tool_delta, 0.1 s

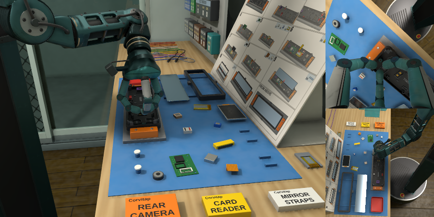R -57 310 659, 2 97 -23, -28 22 93, 16, tips 0 -16 136, 14 8 137, -14 8 137. Base. Camera 370, -1 41 91, 100 2 0

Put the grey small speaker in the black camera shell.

R500498501500500501503t500497501i503502500m497501500 B500500500
